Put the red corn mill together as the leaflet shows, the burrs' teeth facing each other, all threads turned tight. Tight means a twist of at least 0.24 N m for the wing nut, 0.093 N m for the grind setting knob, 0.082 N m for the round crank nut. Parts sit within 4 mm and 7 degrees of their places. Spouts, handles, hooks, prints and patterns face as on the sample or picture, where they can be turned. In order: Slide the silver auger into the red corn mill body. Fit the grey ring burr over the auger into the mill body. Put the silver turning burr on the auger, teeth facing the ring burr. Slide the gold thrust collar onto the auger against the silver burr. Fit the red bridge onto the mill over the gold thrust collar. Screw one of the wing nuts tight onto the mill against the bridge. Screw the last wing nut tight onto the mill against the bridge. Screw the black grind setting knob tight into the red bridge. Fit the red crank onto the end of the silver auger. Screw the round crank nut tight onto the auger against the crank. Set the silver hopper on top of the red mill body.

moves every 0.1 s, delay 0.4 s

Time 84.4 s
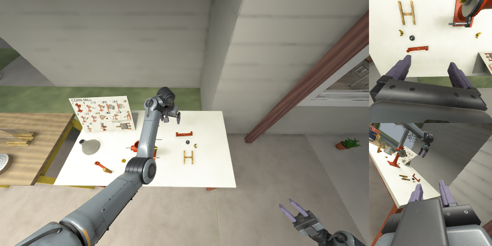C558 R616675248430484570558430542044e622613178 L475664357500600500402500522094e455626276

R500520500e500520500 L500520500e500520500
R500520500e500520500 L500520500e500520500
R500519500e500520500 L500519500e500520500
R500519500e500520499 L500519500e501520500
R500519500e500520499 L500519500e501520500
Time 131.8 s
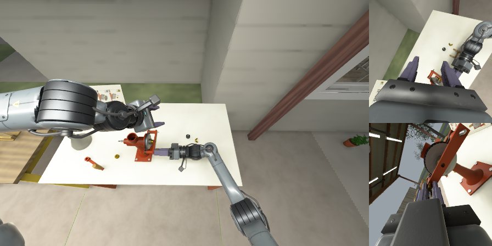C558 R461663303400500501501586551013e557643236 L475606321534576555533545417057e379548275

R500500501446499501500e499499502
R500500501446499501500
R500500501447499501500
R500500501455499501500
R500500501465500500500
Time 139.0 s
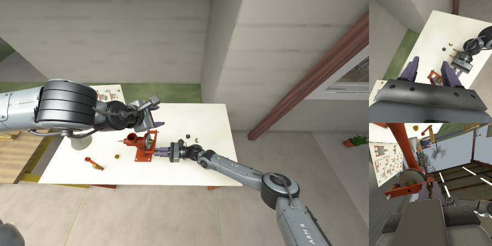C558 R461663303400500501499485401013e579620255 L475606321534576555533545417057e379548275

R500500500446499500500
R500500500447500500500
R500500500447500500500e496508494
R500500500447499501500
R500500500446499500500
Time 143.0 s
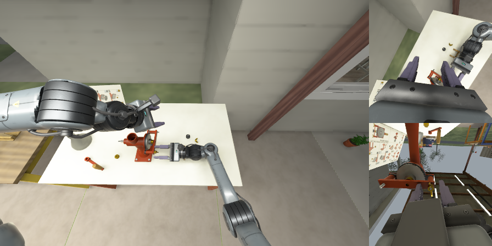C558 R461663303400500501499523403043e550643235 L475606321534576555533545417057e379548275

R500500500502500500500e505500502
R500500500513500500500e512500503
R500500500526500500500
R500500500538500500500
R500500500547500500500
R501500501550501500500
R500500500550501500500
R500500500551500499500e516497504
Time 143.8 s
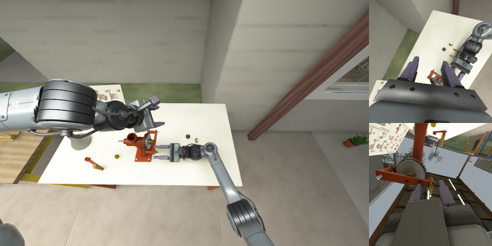C558 R461663303400500500500548412043e554643236 L475606321534576555533545417057e379548275

R500500500551500499500
R501500500551500500500
R500500500551501500500
R499500500551501500500
R500500500551500500500
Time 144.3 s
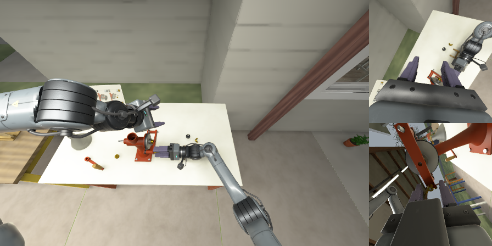C558 R461663303400500500500599489043e561642238 L475605321534576555533545417057e379548275

R500500501551500499500
R500500500551501499500
R500500499551501500500
R501500500550500500500
R500500501550500499500
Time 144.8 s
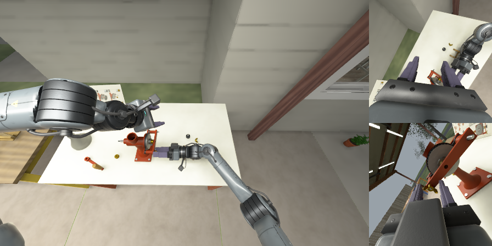C558 R461663303400500500500566576043e567639240 L475605321534576555533545417057e379548275

R500500501551501499500
R500500499551500500500
R500500499551500500500
R500500500551501500500
R500500500551501500500
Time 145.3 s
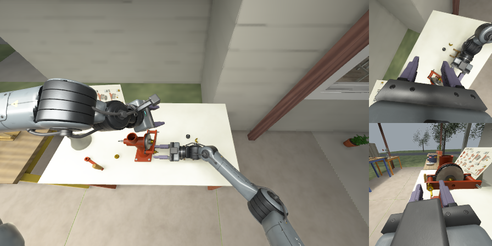C558 R461663303400500500500475597043e574635243 L475605321534576555533545417057e379548275

R500500500551500500500
R500500500551500499500
R500500500550501500500
R500501500550500500500
R499500500551500500500
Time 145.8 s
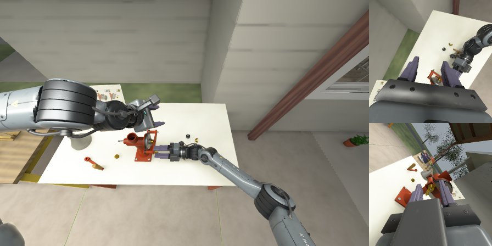C558 R461663303400500500500406534043e578630247 L475605321534576555533545417057e379548275

R499500501551500500500
R500500500551501500500
R500500500551501500500
R500500500551500500500
R500500500549500499500
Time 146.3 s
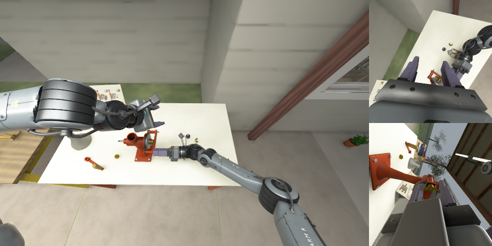C558 R461663303400500500500419441043e579624252 L475605321534576555533545417057e379548275

R500500500542500500500
R500500499532500500500
R500500500518500500500
R500500500
hold
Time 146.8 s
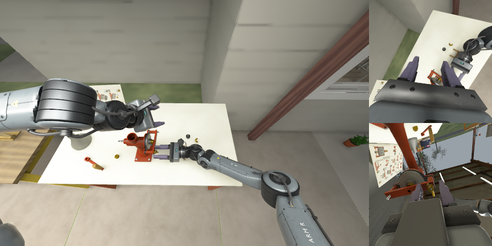C558 R461663303400500500500500400043e579618256 L475605321534576555533545417057e379548275

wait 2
R500500500500500500460
R500500500500500500460
R500500500500500500460
hold
R500500500500500500462
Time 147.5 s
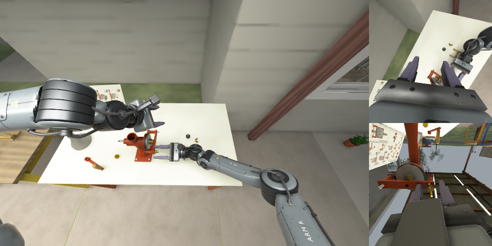C558 R461663303400500500500523403043e578616258 L475605321534576555533545417057e379548275

hold
hold
hold
hold
hold
hold
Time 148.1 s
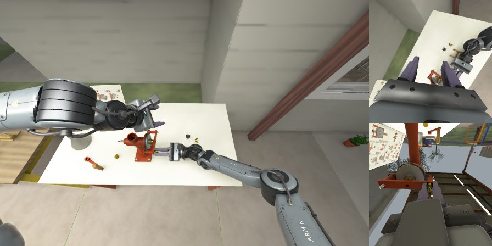C558 R461663303400500500500523403013e578616258 L475605321534576555533545417057e379548275

hold
R500500500498500500500
R500500500487500500500
R500500500473500500500
R500500500461500500500
R500500500452500500500
R500500500449500500500
R500500500448499500500
R500500500448499500500
R500500500448499500500
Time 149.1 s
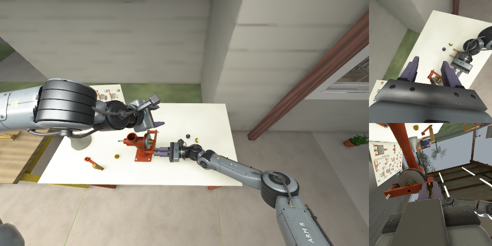C558 R461663303400500500500486401013e579619256 L475605321534576555533545417057e379548275

R500500500448499500500
R500500500449499500500e497507494
R500500500449499500500
R500500500448499500500
R500500500448499500500
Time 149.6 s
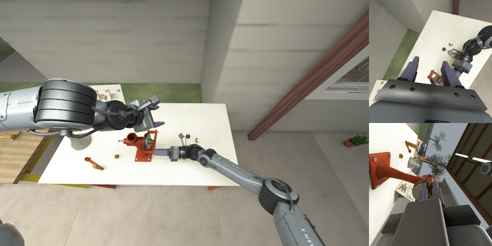C558 R461663303400500501500410457013e579625251 L475605321534576555533545417057e379548275

R500500500448499500500
R500500500448499500500
R500500500448499500500
R500500500448499500500
R500500500448499500500
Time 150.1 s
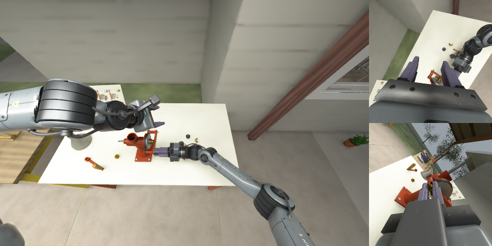C558 R460663303400500501501414552013e577631246 L475606321534576555533545417057e379548275

R500500500449499500500
R500500500448499501500
R500500500448499501500
R500500500448499501500
R500500500449499501500
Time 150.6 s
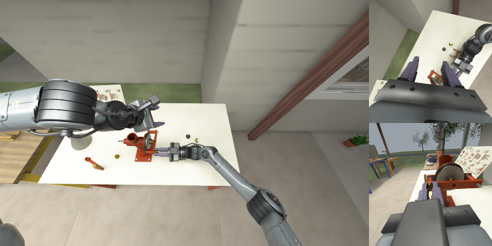C558 R460663303400500501501496600013e572636242 L475606321534576555533545417057e379548275

R500500500449499501500
R500500500448499501500
R500500500448499501500
R500500500448499501500e489501500
R500500500448499501500
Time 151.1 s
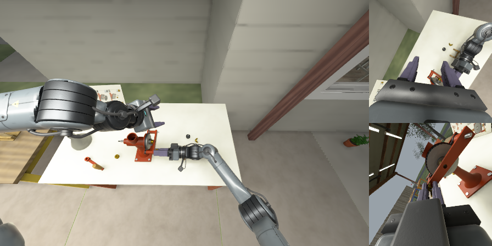C558 R460663303400500501501581559013e565640238 L475606321534576555533545417057e379548275

R500500500448499501500
R500500500448499501500
R500500500448499501500
R500500500450499501500
R500500500457499501500
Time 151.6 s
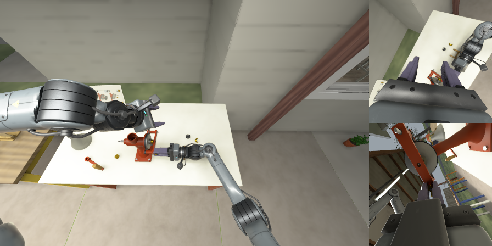C558 R460663303400501501500594465013e558643236 L475606321534576555533545417057e379548275

R500500500466499501500
R500500500481500501500
hold
hold
R501500500500500500530
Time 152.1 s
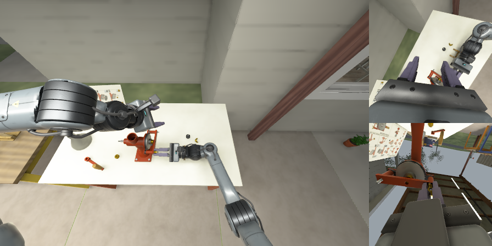C558 R460663303400500501499528404013e552643236 L475606321534576555533545417057e379548275

hold
hold
hold
hold
hold
hold
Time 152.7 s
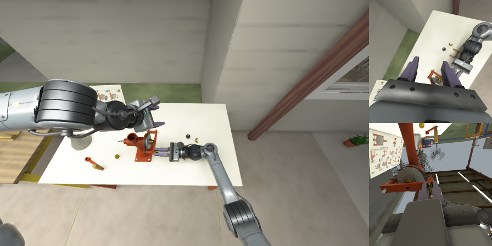C558 R460663303400500501499511401013e551643235 L475606321534576555533545417057e379548275

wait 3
R500500500502500500500
R500500500513500500500
R500500500526500500500
R500500500538500500500
R501500500547500500500
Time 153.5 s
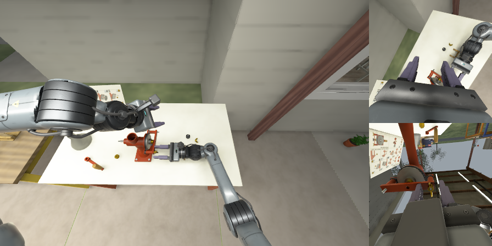C558 R460663303400500501499511401043e551643235 L475606321534576555533545417057e379548275

R501500500551500500500
R500500500551501499500
R500500500551501499500
R500500500551500500500
R500499501551500500500e516495505
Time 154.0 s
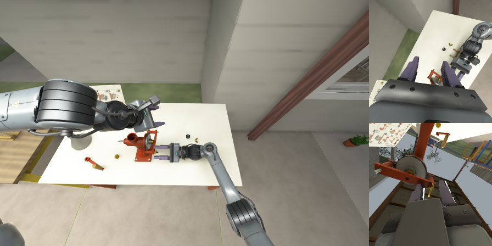C558 R460663303400500500500561421043e554643236 L475606321534576555533545417057e379548275

R500500500551501499500
R500500499551500499500
R500500500550500500500
R500500501551500500500
R500500500551501500500
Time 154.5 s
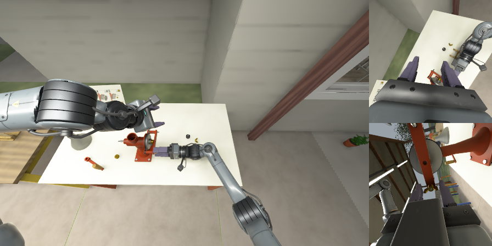C558 R460663303400500500500600506043e561641238 L475606321534576555533545417057e379548275

R500500500551501500500
R500500499551500499500
R500500500550500499500
R500500500550501500500
R500500500551501500500
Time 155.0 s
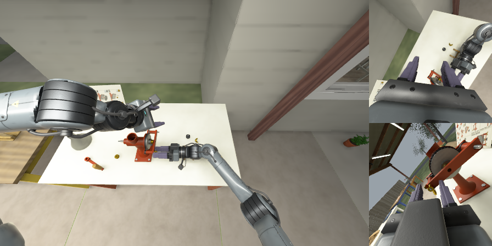C558 R460663303400500500500551586043e568638240 L475605321534576555533545417057e379548275

R500501500551500500500
R500500501551500500500
R500500500551501499500
R500500499551501499500
R500500500550500500500
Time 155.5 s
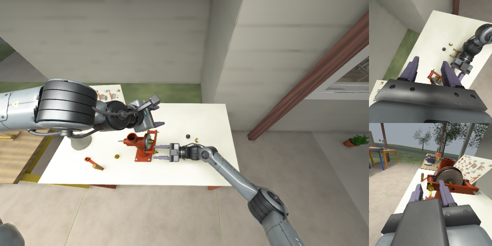C558 R460663302400500500501458591043e574634244 L475606321534576555533545417057e379548275

R500500501550500500500
R500500500551500500500
R500501500551501500500
R500500500551501500500
R500500500551500500500
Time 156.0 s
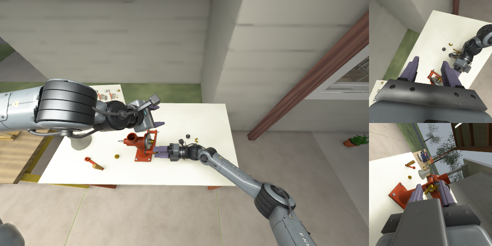C558 R460663303400500500500401517043e578629248 L475606321534576555533545417057e379548275

R500500500551500500500
R500500500551500500500
R500500500549501500500
R500500500542501500500
R500500500532500499500e497490508
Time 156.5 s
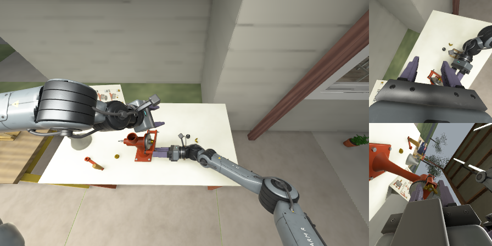C558 R461663303400500500500430428043e579623253 L475606321534576555533545417057e379548275

R499500500518500500500
hold
R500501499500500500500
hold
hold
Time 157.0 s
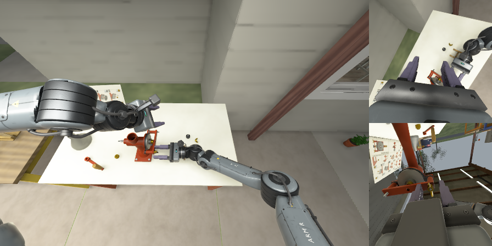C558 R461663303400500500500506400043e578617257 L475606321534576555533545417057e379548275

hold
R500500500500500500460
R500500500500500500460
R500500500500500500460
hold
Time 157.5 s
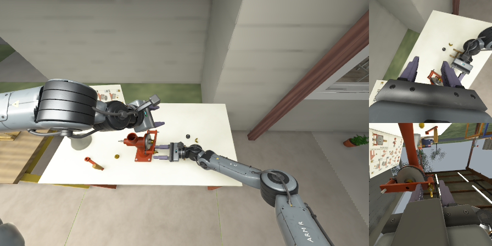C558 R460663303400500500500511401043e578617257 L475606321534576555533545417057e379548275

hold
R500500500500500500468
hold
hold
hold
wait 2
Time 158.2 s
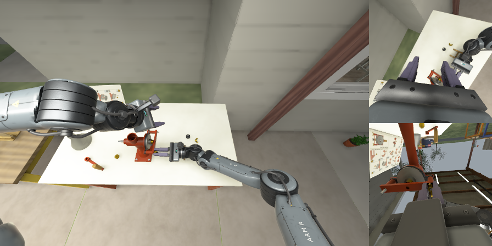C558 R460663303400500501499511401013e578617257 L475606321534576555533545417057e379548275

hold
R500500499492500500500
R500500499479500500500
R500500500466500500500
R500500500455499500500
R500500500448499500500
R500500500447499500500
R500500500447499500500
R500500500446499500500
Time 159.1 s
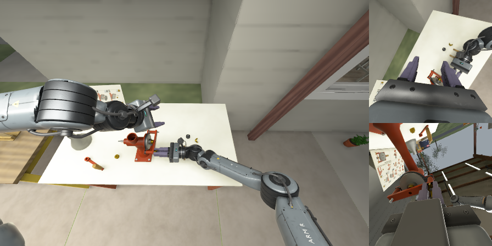C558 R460663303400500501499473404013e579619256 L475606321534576555533545417057e379548275

R500500500446499500500
R500500500447500500500
R500500500447500500500
R500500500446499500500
R500500500446499500500
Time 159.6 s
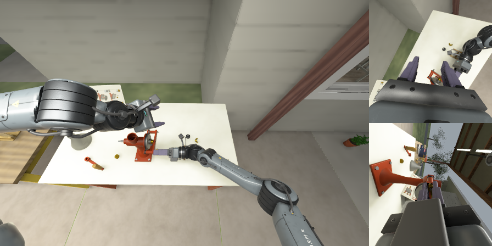C558 R460663303400500501500404472013e579625251 L475606321534576555533545417057e379548275

R500500500446499500500
R500500500447499500500
R500500500447499500500
R500500500446499500500
R500501500446499500500e491506496
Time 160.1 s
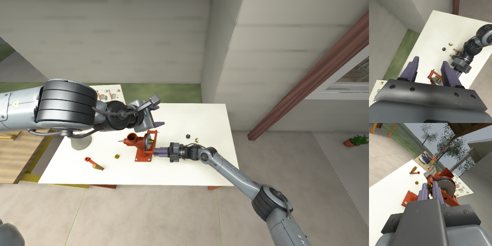C558 R460663303400500501501426567013e576632245 L475606321534576555533545417057e379548275

R500501500446499500500
R500501500447499501500
R500500500447499501500
R500500500446499501500
R500500500446499501500
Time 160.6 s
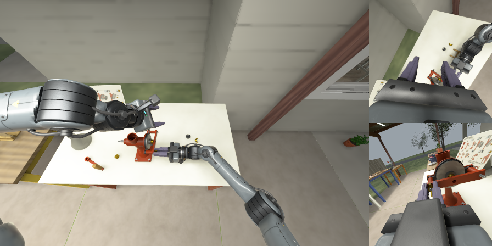C558 R460663303400500501501518598013e571637241 L475605321534576555533545417057e379548275

R500500500447499501500
R500500499447499501500
R500500499446499501500
R500500499446499501500
R500500499446499501500
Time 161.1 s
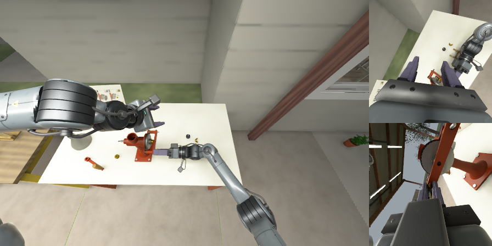C558 R460663303400500501501593536013e564641238 L475605321534576555533545417057e379548275

R500500499445499501500
R500500500445499501500
R500499500451499501500
R500499500460499501500
R500499500472499501500
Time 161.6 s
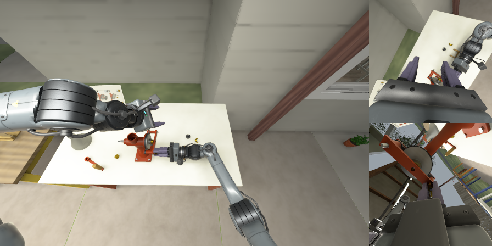C558 R460663303400501501500580440013e556643236 L475605321534576555533545417057e379548275

R500499500487499501500
hold
hold
hold
hold
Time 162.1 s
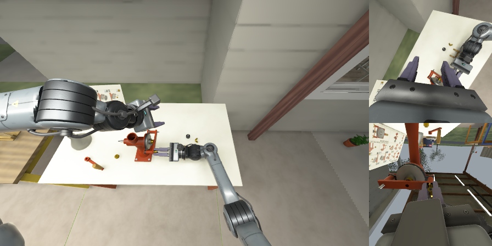C558 R460663303400500501499521402013e551643235 L475605321534576555533545417057e379548275

hold
hold
R500499500499499501530
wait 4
R500500500500500500500
hold
hold
hold
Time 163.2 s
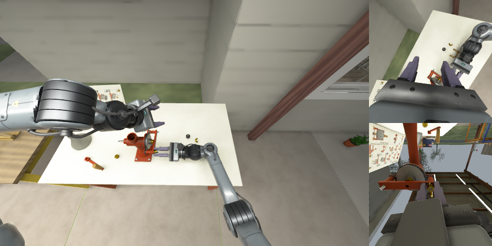C558 R460663303400500501499519402028e551643236 L475605321534576555533545417057e379548275

hold
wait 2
R500500500507500500500
R500500500519500500500
R500499500533500500500
R500499500544500499500
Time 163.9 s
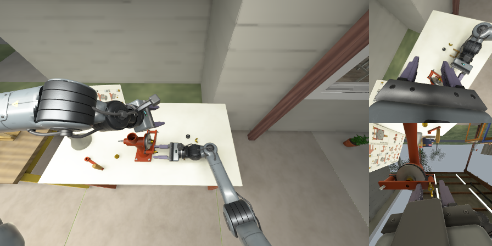C558 R460663303400500501499519402043e551643235 L475605321534576555533545417057e379548275

R500500500549500499500
R500500500550500500500e515497503
R500500500551500500500
R500500500551500500500
R500500500551501500500
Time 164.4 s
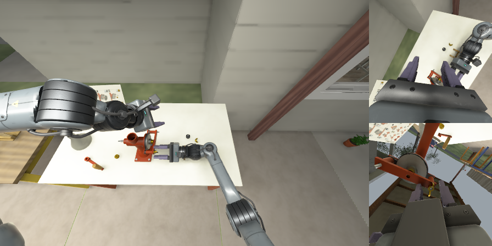C558 R460663303400500500500568427043e553643236 L475605321534576555533545417057e379548275

R500500500551501500500
R500500500551500499500
R500500500551500499500
R500500500551501500500
R500499500551501500500
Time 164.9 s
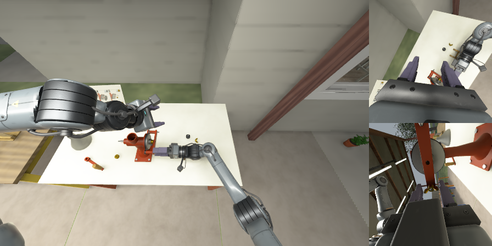C558 R460663303400500500500599514043e561641238 L475605321534576555533545417057e379548275

R500499500551500500500
R500500501551500500500
R500500501551500500500
R499500500551501499500
R499500500551501499500
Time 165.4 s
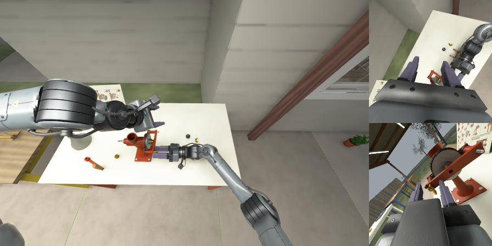C558 R460663303400500501501544590043e568639240 L475605321534576555533545417057e379548275

R499500500551500500500
R499499500551500500500
R499500500551500500500
R499500499550500500500
R500500500551501500500
